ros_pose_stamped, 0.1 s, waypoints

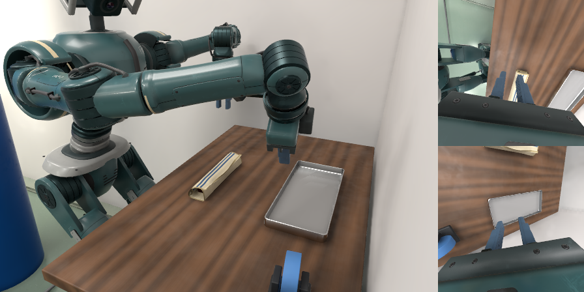R 612 -127 212, -7 55 -83, -12 82 56, 32. L 312 217 177, 1 0 -100, 100 0 1, 23. Base. Camera 743 -689 460, -41 82 -39, 90 44 0
right_pose: {position: {x: 0.6117, y: -0.1273, z: 0.2118}, orientation: {x: 0.067, y: -0.954, z: -0.291, w: 0.017}}
right_gripper: {position: 0.0316}
left_pose: {position: {x: 0.3123, y: 0.2171, z: 0.1769}, orientation: {x: 0.707, y: 0.707, z: 0.002, w: 0.003}}
left_gripper: {position: 0.0226}
base: {forward: 0.0000, left: 0.0000, turn_left: 0.000}

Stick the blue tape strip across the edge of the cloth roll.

right_pose: {position: {x: 0.6110, y: -0.1272, z: 0.2117}, orientation: {x: 0.064, y: -0.955, z: -0.289, w: 0.015}}
left_pose: {position: {x: 0.3126, y: 0.2179, z: 0.1771}, orientation: {x: 0.707, y: 0.707, z: 0.002, w: 0.003}}
base: {forward: 0.0073, left: -0.0278, turn_left: 0.000}
